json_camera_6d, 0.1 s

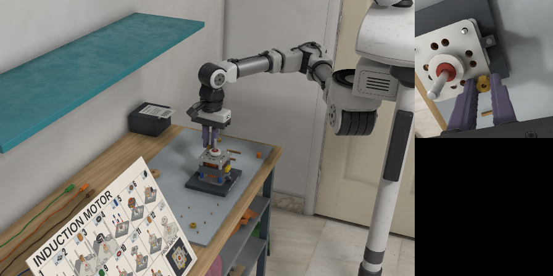R 8 19 1701, -3 89 45, -88 -24 41, 16. Base. Camera 1733, 2 -89 -46
{"arm": {"position": [0.008, 0.019, 1.701], "rotation": [-0.475, 0.387, -0.791, -0.880, -0.240, 0.411], "gripper": 0.016}, "base": [0.000, 0.000, 0.000]}

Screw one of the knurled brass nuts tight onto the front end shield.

{"arm": {"position": [0.007, 0.019, 1.701], "rotation": [-0.851, 0.217, -0.478, -0.525, -0.394, 0.755], "gripper": 0.009}, "base": [0.000, 0.000, 0.000]}
